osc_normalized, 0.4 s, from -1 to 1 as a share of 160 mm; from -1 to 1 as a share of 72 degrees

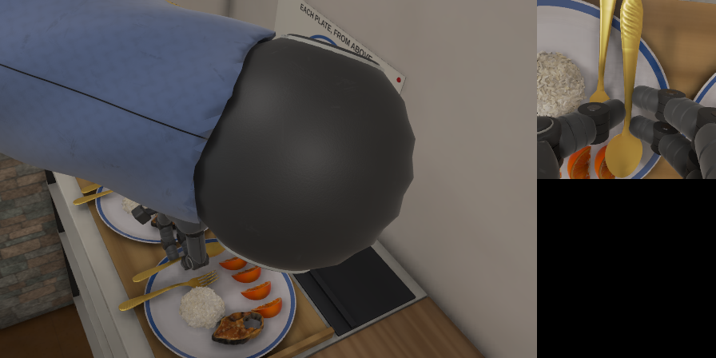R 452 -509 64, 1 -1 -100, 42 91 -1, 3, tips 0 -12 174, 15 13 177, -15 13 177. Base. Camera -2 -874 771, 67 34 -66, 54 -84 12

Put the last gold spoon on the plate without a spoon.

[-0.027, 0.047, -0.141, 0.000, 0.000, 0.000, 1.00, 0.000, 0.000, 0.000, 0.000, 0.000, 0.000, 0.000, 0.000, 0.000, 0.000, 0.000, 0.000]
